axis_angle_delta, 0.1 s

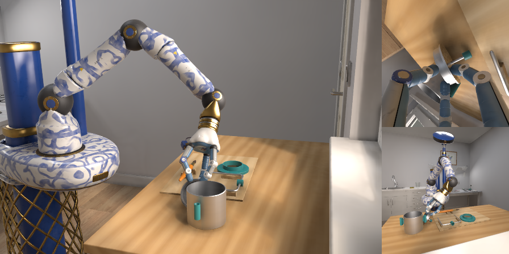R 565 129 73, 25 -59 -76, 64 69 -33, 24, tips 0 -20 146, 16 9 149, -18 10 146. Base. Camera 1257 -633 496, -66 71 -26, 73 68 -2

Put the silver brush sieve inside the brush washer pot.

position: -0.5 -0.1 1.2; rotation: 0.91 0.36 -0.22 3.5; gripper: 0.9; thumb: 0.0 0.2 -0.2; index: -0.6 -0.4 -0.3; middle: 0.4 0.1 -0.1
